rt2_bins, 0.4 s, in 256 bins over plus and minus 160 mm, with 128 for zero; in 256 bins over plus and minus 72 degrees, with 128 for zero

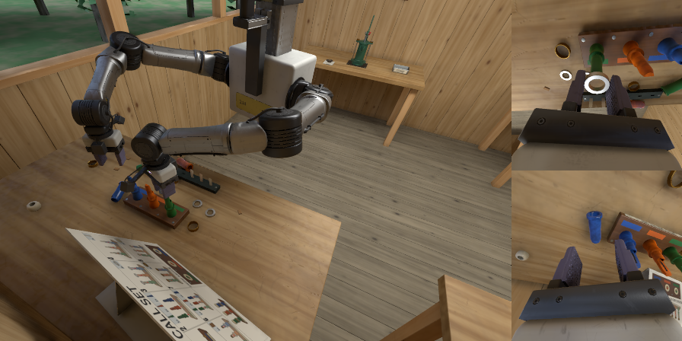R 615 -186 150, 0 0 -100, -67 74 0, 51. L 581 46 146, 0 0 -100, -6 -100 0, 33. Base. Camera 828 548 692, -61 -43 -67, -62 78 6

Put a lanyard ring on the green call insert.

0 128 128 128 128 128 128 117 127 128 115 128 128 128 180 128 128 128
